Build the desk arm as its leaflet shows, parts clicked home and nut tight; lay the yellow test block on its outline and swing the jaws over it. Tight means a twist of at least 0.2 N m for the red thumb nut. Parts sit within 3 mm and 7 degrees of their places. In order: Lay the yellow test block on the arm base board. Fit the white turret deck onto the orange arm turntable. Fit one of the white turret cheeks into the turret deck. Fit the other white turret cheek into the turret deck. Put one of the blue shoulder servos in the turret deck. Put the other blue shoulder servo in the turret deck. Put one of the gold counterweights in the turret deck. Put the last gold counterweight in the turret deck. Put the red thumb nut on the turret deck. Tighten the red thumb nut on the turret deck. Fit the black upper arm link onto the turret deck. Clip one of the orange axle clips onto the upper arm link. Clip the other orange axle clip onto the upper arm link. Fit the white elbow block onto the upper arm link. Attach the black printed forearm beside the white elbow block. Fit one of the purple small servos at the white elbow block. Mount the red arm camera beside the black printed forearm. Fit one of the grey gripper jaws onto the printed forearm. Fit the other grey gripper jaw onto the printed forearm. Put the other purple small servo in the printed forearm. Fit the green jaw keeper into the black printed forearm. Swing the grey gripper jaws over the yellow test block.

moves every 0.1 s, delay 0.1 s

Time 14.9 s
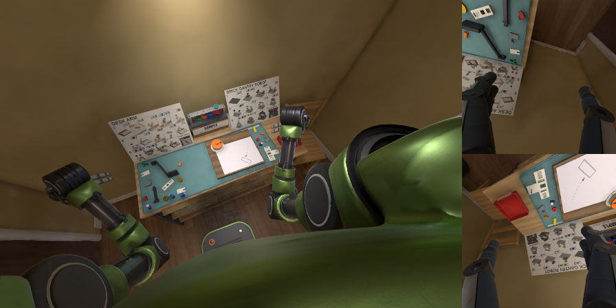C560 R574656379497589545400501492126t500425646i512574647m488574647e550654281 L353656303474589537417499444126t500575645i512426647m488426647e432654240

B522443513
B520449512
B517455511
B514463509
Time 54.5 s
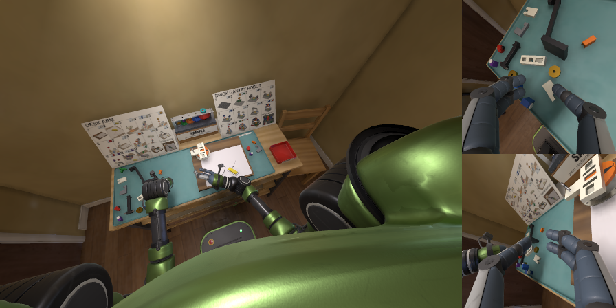C560 R459687331414525545545579542022t500480645i512519646m488519646e560654248 L404697310442581502553537576042t500530646i512471646m488471646e448654212

L498507500511465473500
L498507499510467474500
L498508500509470475500
L498508500509472476500
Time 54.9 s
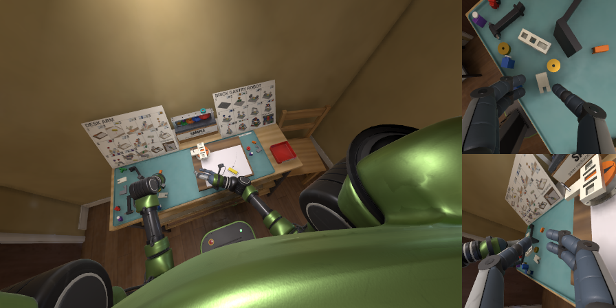C560 R459687331414525545545579542022t500480645i512519646m488519646e560654248 L404700310473596495524512596042t500530646i512471646m488471646e449655218

L498509499508474477500
L498510499507477479500
L499516498505484485500
L499520499
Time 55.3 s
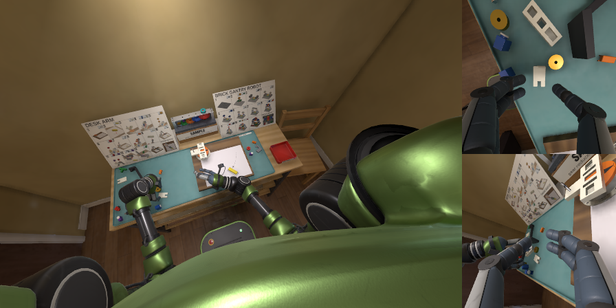C560 R459687331414525545545579542022t500480645i512519646m488519646e560654248 L404704310497600498501502600042t500530646i512471646m488471646e449655220

L500518499
hold
hold
hold
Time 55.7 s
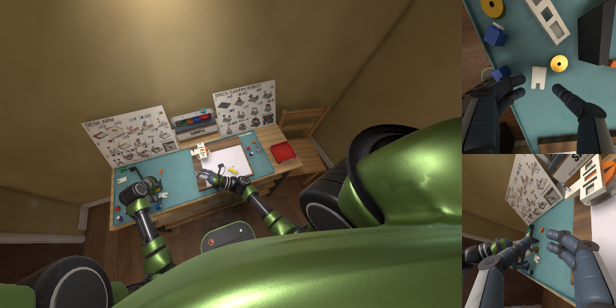C560 R459687331414525545545579542022t500480645i512519646m488519646e560654248 L404709310500600499497501600042t500530646i512471646m488471646e450655220

L501500498500500500500
hold
L500500499t500497499i500504500m500504500
L500504499t500496499i500502500m500502500
L500509499i500503500m500502500
L501515499t500497500m500501500
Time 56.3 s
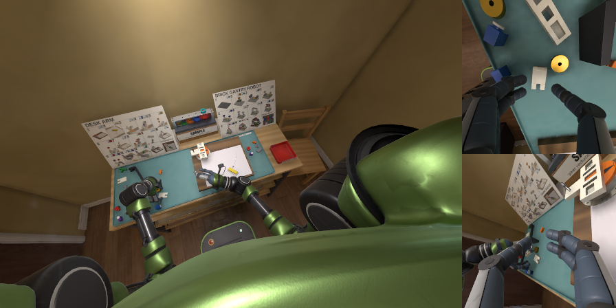C560 R459687331414525545545579542022t500480645i512519646m488519646e560654248 L403709310500600499497501600037t500527645i512473646m488473646e450655220

L501518498t500495499i500504499m500504499
L501518499t500501500i500501500m500501500
L501516498
L501510499500500500500i500499501
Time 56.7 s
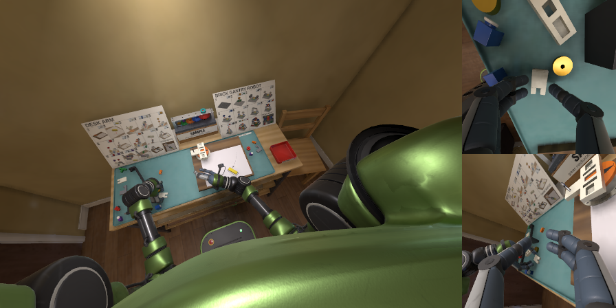C560 R459687331414525545545579542022t500480645i512519646m488519646e560654248 L404714310500600499497501600031t500524645i512476646m488475646e450655220

hold
hold
hold
hold
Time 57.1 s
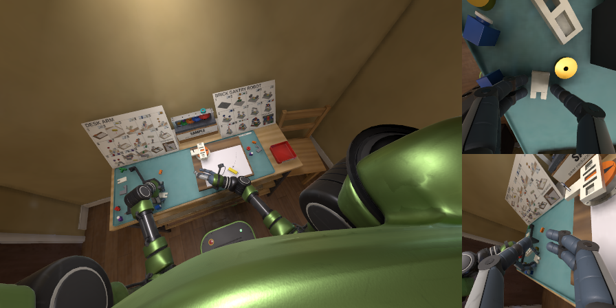C560 R459687331414525545545579542022t500480645i512519646m488519646e560654248 L404717310500600499497501600035t500527645i512475647m488475646e450655220

L500500499
L500501499
L500503499
L500503499
L501503499
L500499499
hold
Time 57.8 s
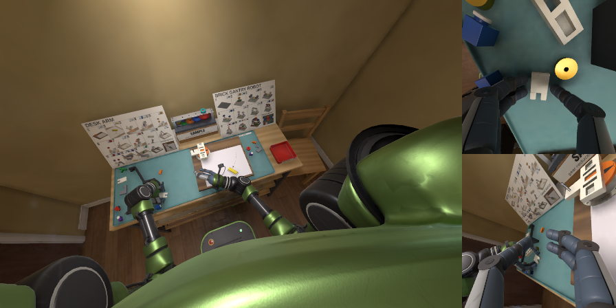C560 R459687331414525545545579542022t500480645i512519646m488519646e560654248 L403717310500600499497501600035t500527645i512474647m488475646e449655220

Lt500500501
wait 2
L501500499
hold
L501501499
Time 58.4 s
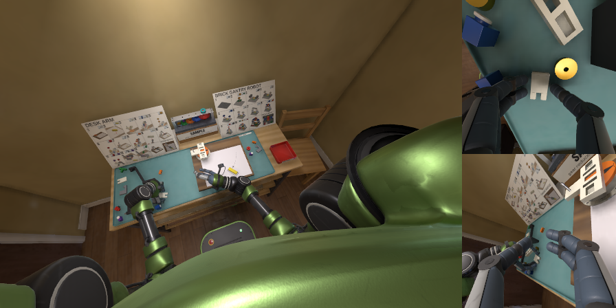C560 R459687331414525545545579542022t500480645i512519646m488519646e560654248 L404717310500600499497501600035t500527646i512475647m488475646e450655220

L501502499t500494500i500506500m500504501
hold
Lt500494500i500506500m500505500
L501503498t500496499i500501499m500503499
Lt500495498i500502499m500503499
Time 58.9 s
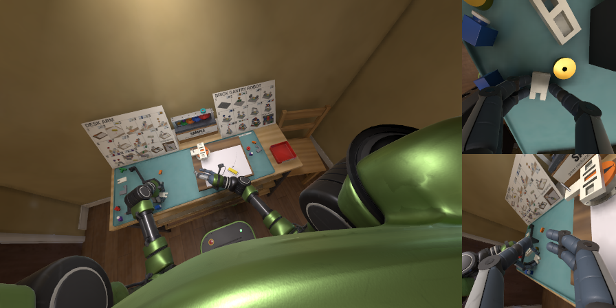C560 R459687331414525545545579542022t500480645i512519646m488519646e560654248 L403717310500600500497500600027t500524646i512480647m488479647e450655220

Li500502499
hold
hold
R489501505 L501494498
R478504510500500501500 L501486498499500499500t500496500
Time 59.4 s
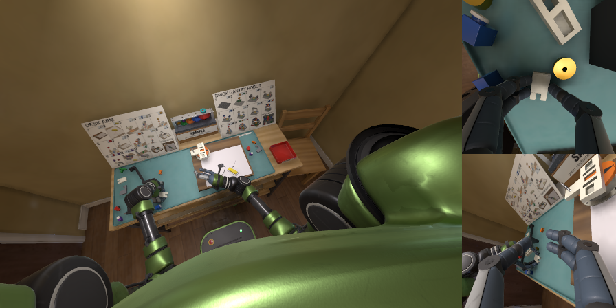C560 R458687331414525545545579542022t500480645i512519646m488519646e560654249 L404717310500600499497501600025t500523645i512481646m488480646e450655220

R470506514 L502476500500500499500t500497500
R469506515 L504470504502501498500
R477505511 L515470513506502495500
L526471523511504491500
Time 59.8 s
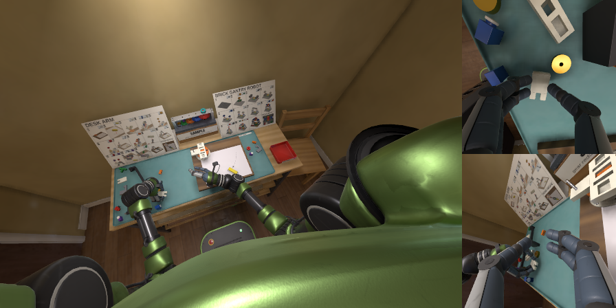C560 R449689336414524545544580542022t500480645i512519646m488519646e555655257 L405710311502600501498499600024t500522646i512481646m488480646e450655219

L537472532516505487500
L542472537520506483500
L546473539522506480500
L546474540523505479500
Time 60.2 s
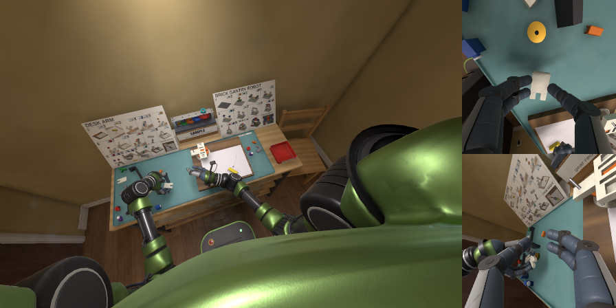C560 R448690336414524545544580542022t500480645i512519646m488519646e554655258 L417701322518597518502481598024t500522646i512481646m488480646e449655220

L546474541521504479500
L544475540519503480500
L538478534515502484500
L530483526511502488500
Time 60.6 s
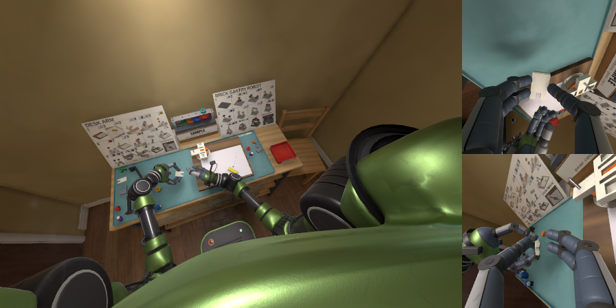C560 R448690336414524545544580542022t500480645i512519646m488519646e554655258 L431694335538585536500461592024t500522646i512481646m488480646e448655221

L519490515
hold
hold
L501499500501500499500
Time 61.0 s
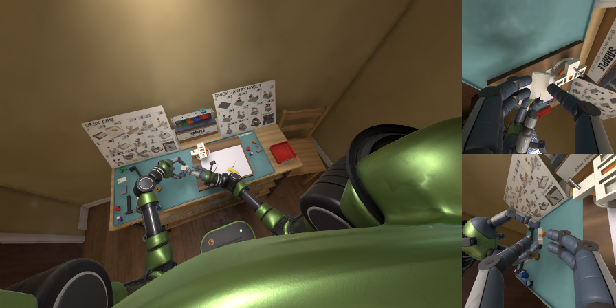C560 R448690336414524545544580542022t500480645i512519646m488519646e554655258 L436691339543581540499456590024t500522646i512481646m488480646e447656222

hold
hold
hold
R497501502
R492503505499500501500t500504499i500497500m500497500 L501499499
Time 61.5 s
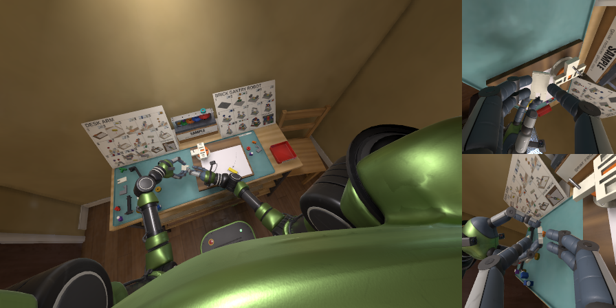C560 R448690336414524545544580542022t500480645i512519646m488519646e554655258 L436691339543581540498456590024t500522646i512481646m488480646e447656222

R487505507t500501500i500498500m500499500
R483507508t500505498i500496499m500496499
R483506507t500499500i500500501m500500501
R485506505t500499501i500501501m500501501
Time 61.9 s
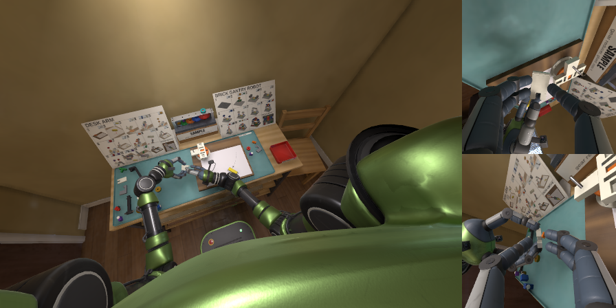C560 R444691339414524545543580541017t500483644i512517646m488517646e551656262 L436691339543581540498456590024t500522646i512481646m488480646e447656222

R490503503
hold
hold
hold
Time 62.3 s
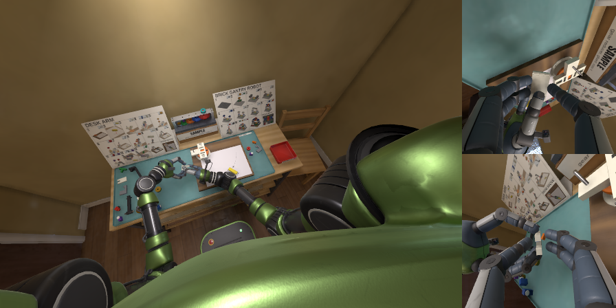C560 R441693340414524545543580541020t500481646i512518647m488518647e549656264 L436691339543581540498456590024t500522646i512481646m488480646e447656222

Rt500505500i500495500m500495500
Ri500494500m500494500
Rt500506500i500494500m500494500
Rt500506500i500494500m500494500
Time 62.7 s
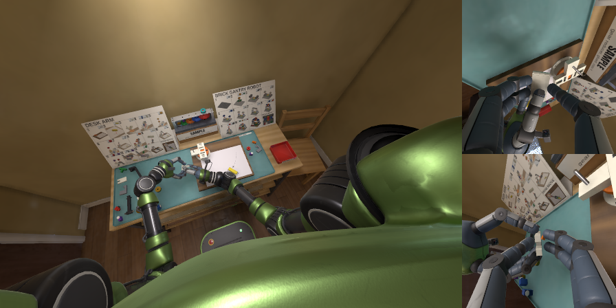C560 R441693340414524545543580541010t500486646i512513647m488513647e549656264 L436691339543581540498456590024t500522646i512481646m488480646e447656222

Rt500506500i500494500m500494500
Rt500501499i500494499m500494499
Rt500504498i500496498m500496498
Rt500511495i500492496m500492496
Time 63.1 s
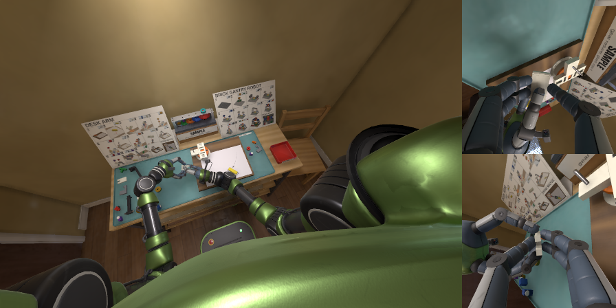C560 R441693340414524545544580541005t500488646i512509647m488509647e549656264 L436691339543581540498456590024t500522646i512481646m488480646e447656222

Rt500517492i500489494m500489494
Rt500517492i500488494m500488494
Rm500487494
hold
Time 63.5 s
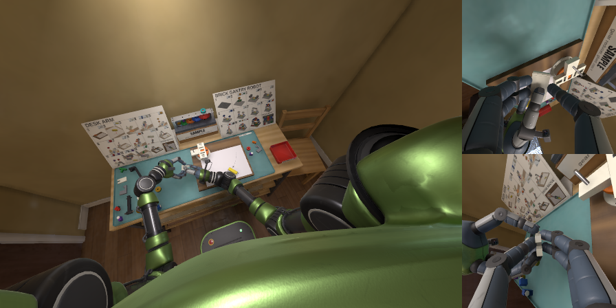C560 R441693340414524545543580541003t500490645i512509647m488509647e549656265 L436691339543581540498456590025t500522646i512481646m488480647e447656222

hold
Lt500499500i500501500
Lt500499500i500501500m500501500
Lt500502500i500498500m500498500
Lt500503500i500497500m500497500
Lt500504500i500496500m500495500
Lt500504500i500495500
hold
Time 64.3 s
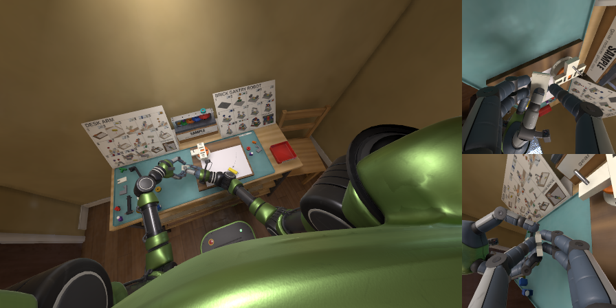C560 R441693340414524545543580541003t500490645i512509647m488509647e549656264 L436691339543581540498456590031t500526646i512477646m488476647e447656222

hold
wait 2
L498496497
L495489494
L489482490
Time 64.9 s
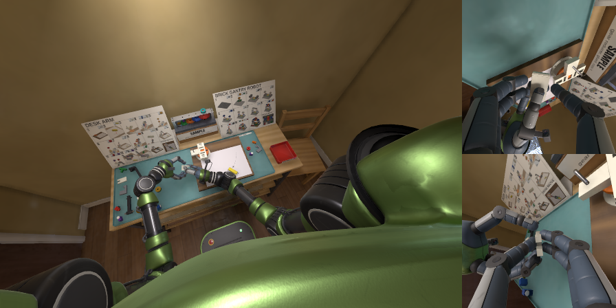C560 R441693340414524545543580541003t500490645i512509647m488509647e549656264 L436691339543581540498456590036t500528646i512474646m488474647e447656222

L483477488499499501500
R503498498502500499500 L470482488497497502500
R508495497505499498500 L453492491495494504500
R510492497511499496500 L436503494492491506500i500499500m500499500
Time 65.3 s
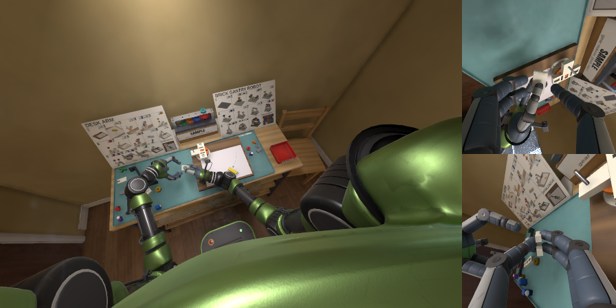C560 R441692340414524545544579542003t500490645i512509647m488509647e549656264 L428685336541582540497458591036t500528646i512474646m488474647e447656223

R509490500517499495500 L422510496489489509500
R506488502523499493500 L414514496486487510500t500501500i500498500m500498500
R504488504528498492500 L410516497484485511500m500499500
R503487505532497491500 L409516497482484512500t500502500m500498500
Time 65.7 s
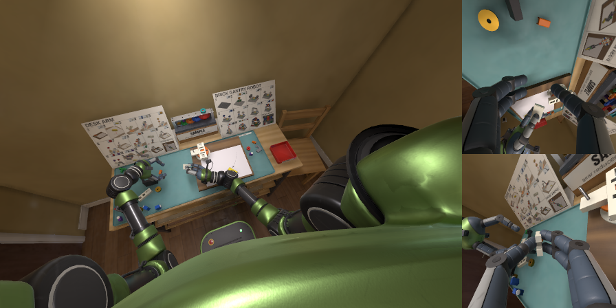C560 R444689340415520548548566558003t500490645i512509647m488509647e551656262 L402689335529590533488469594038t500528646i512473646m488473647e441656232

R503487506536496490500 L409516497481483512500i500499500m500499500
R503486508540495490500 L408516497481483512500i500498500m500498500
R504487509545494490500 L408516497481483511500m500499500
R504488512548492490500 L408516497482484511500i500499500
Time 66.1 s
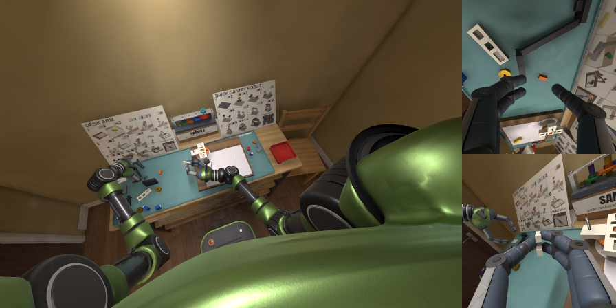C560 R444685342414510550550537578003t500490645i512509647m488509647e550656263 L377694334515597520476484596041t500530646i512471646m488471647e433654241

R505490514552491489500 L408516498483485510500
R505491516554489489500 L415517498485487509500
R506494517555488490500 L428520498488490507500
R506494518555486490500 L447523498492493506500
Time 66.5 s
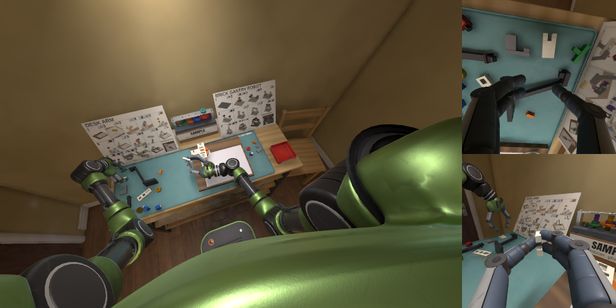C560 R446682347409492541542477588003t500490645i512509647m488509647e546656269 L347700333504600503461499592041t500530646i512471647m488471647e415646256

R507495518555484491500 L469527498495496504500
R507496518554482491500 L486524498
R507496519554480491500
R507497519553479490500
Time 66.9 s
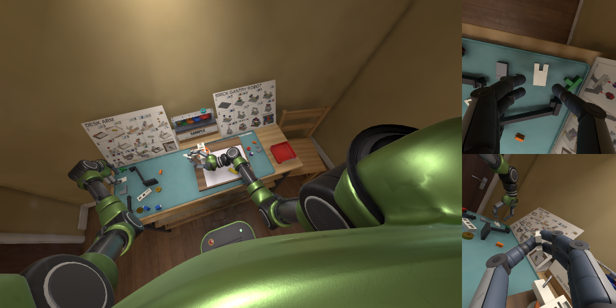C560 R447680351403484520525432569003t500490645i512509647m488509647e543655276 L339707332501600498458502591041t500530646i512471647m488471647e410643259

R506497519553477489500
R506497519552476489500
R505496519551474488500
R505496519550473487500
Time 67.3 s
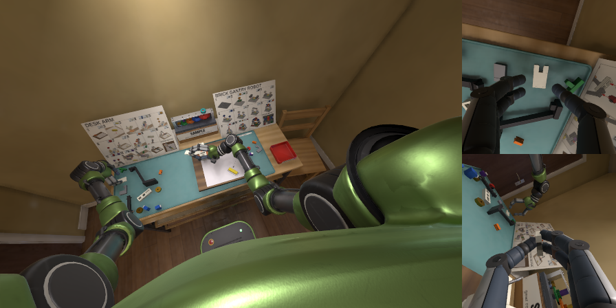C560 R448680357401492488505403525003t500490645i512509647m488509647e539652288 L338709332500600498458502591041t500530646i512471647m488471647e410643259

R505496519549472486500
R505496519548471485500
R505496519547469483500
R504496518546469481500
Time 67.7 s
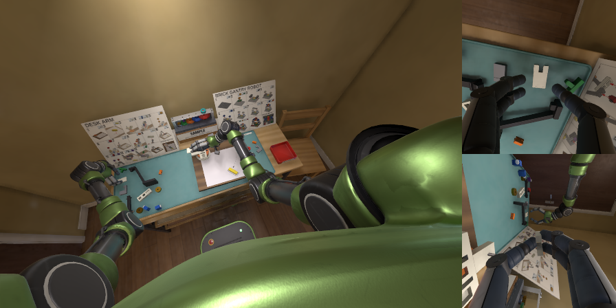C560 R450680363412524459490407465003t500490645i512509647m488509647e533647300 L339709332500600498458502591041t500530646i512471647m488471647e410643259

R503496518545468479500
R503497518543468477500
R503497518542467475500
R503499518540468473500
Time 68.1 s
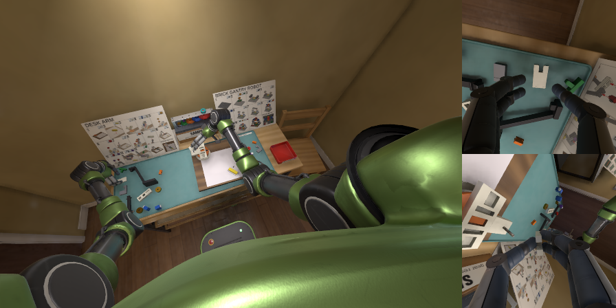C560 R451680368438563454491436424003t500490645i512509647m488509647e526643305 L339709332500600498458502591041t500530646i512471647m488471647e410643259

R503500517538468470500
R502502517536470469500
R502505516533471468500
R502508514530474468500
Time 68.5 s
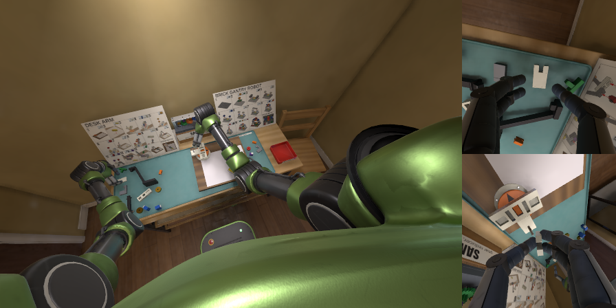C560 R453682374477593470506471404003t500490645i512509647m488509647e518640305 L339709332500600498458502591041t500530646i512471647m488471647e410643259

R502511512527477469500
R501513509523481471500
R501515506520484473500
R501518504516487479500
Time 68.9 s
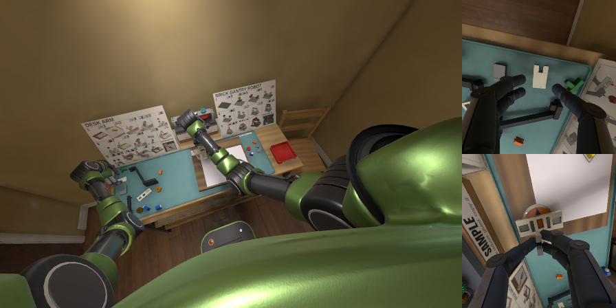C560 R454686378513599495522492403003t500490645i512509647m488509647e512639303 L339709332500600498458502591041t500530646i512471647m488471647e410643259

R501522502511491486500
R501521501506495492500
R501515500
hold
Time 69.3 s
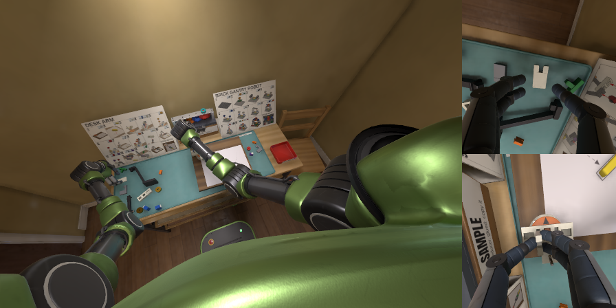C560 R454692379525597505529497404003t500490645i512509647m488509647e510639301 L339709332500600498458502591041t500530646i512471647m488471647e410643259

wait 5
L502499500
hold
L502498500
hold
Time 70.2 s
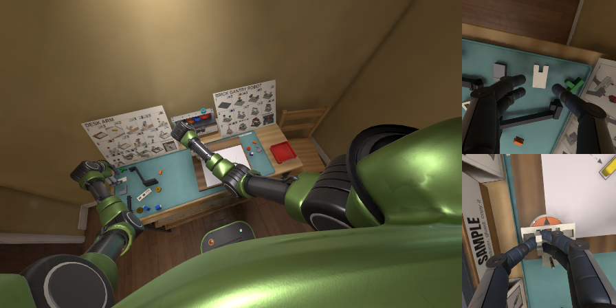C560 R454693379525597505529498404003t500490645i512509647m488509647e509638301 L339709332500600498458502591041t500530646i512471647m488471647e410643259

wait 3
R501501500498500499500
R501503500497501497500
R501505500496501497500
R501506500
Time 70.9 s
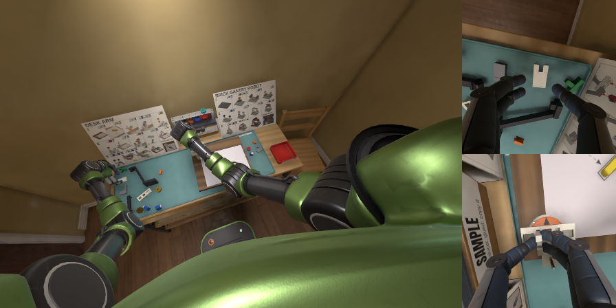C560 R454694380528596503528495404003t500490645i512509647m488509647e508637302 L339708332500600498458502591041t500530646i512471647m488471647e410643259

R502507499t500514493i500487494
R502507499500500500500
R502507499
R501508499
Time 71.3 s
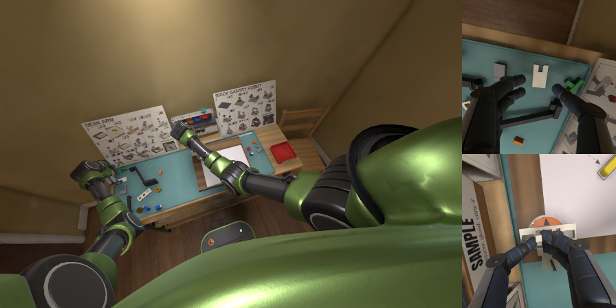C560 R454696379528596502528493404003t500490645i512509646m488509647e507636303 L339708332500600498458502591041t500530646i512471647m488471647e410643259

R501508500
R501506500
R501505499
hold
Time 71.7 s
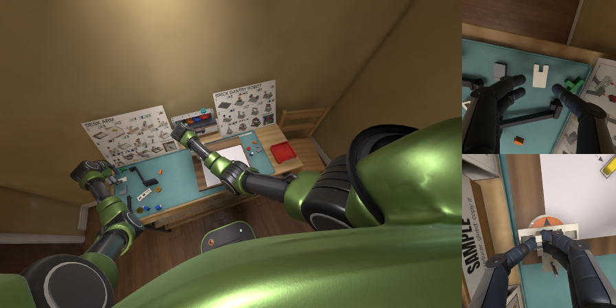C560 R454698380528596502528494404002t500490644i512509646m488509647e507636303 L339708332500600499458501591041t500530646i512471647m488471647e410643259

R501504499
hold
R501500500
hold
hold
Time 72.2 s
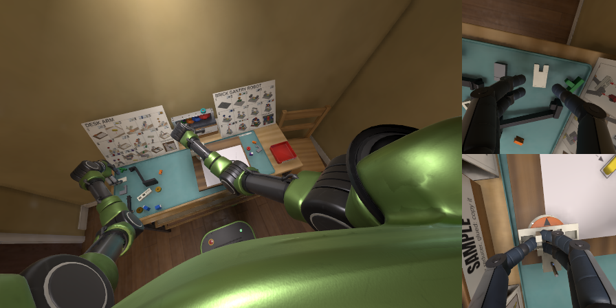C560 R454697380529596502528493404002t500490644i512510646m488510647e507636304 L339708332500600498458502591041t500530646i512471647m488471647e410643259

hold
R501500499
hold
R501499499
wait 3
Rt500513494m500486493
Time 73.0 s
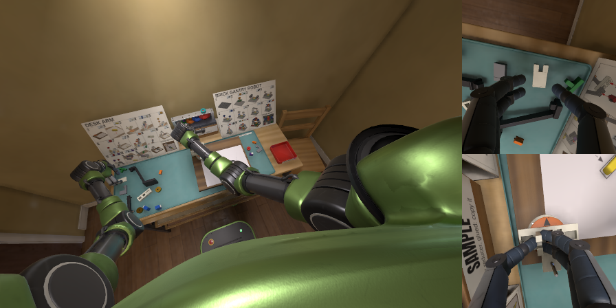C560 R454697380528596502528493404003t500490644i512509646m488509646e507636303 L339708332500600498458502591041t500530646i512471647m488471647e410643259

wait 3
Rt500512495i500488495m500487495 L501490500
Rt500506498i500494498m500494498 L501484500
Rt500499500i500501500m500501500 L502491500
R501498499t500498500i500502500m500502500 L502505500
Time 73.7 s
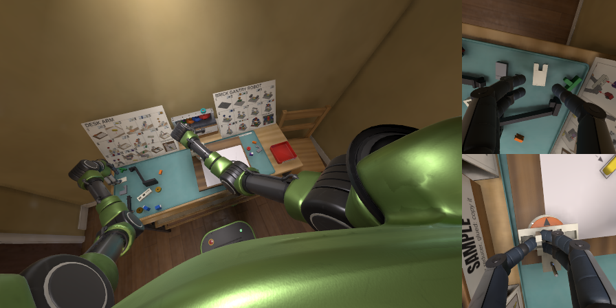C560 R454697380528596502528493404004t500489645i512510647m488510647e507636303 L339705332500600499458501591041t500530646i512471647m488471647e410643259

R499491499t500497500i500503500m500503500 L502511499
R497482499t500497500i500503500m500503500
R495472499t500497500i500503500
R496466498499502502500i500503500m500503500
